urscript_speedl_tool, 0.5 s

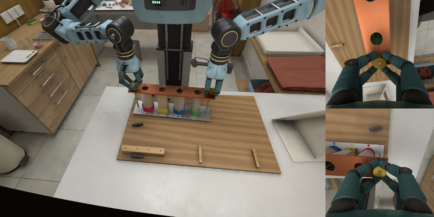R -141 445 512, 0 100 0, -100 0 9, 0, tips 19 -8 130, 19 4 129, -19 10 130, -19 -4 129. L 171 444 464, 1 100 0, 28 0 96, 8, tips 19 12 131, 19 -12 131, -19 -13 131, -19 11 131. Base. Camera 608, -3 76 65, 100 4 0

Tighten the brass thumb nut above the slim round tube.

speedl(in_tool([0.000, 0.000, 0.000, 0.00, 0.00, 0.00]), a=5) # right
rq_move(255) # right
set_thumb([-0.001, 0.004, 0.000]) # right
set_index([0.000, 0.000, 0.000]) # right
set_middle([0.000, -0.002, 0.000]) # right
set_ring([0.000, 0.000, 0.000]) # right
speedl(in_tool([0.000, -0.001, 0.001, 0.00, 0.00, 0.93]), a=5) # left
rq_move(255) # left
set_thumb([0.001, -0.016, -0.007]) # left
set_index([0.000, 0.024, -0.012]) # left
set_middle([0.000, 0.026, -0.012]) # left
set_ring([0.000, -0.025, -0.012]) # left
set_base([0.000, 0.000, 0.000])
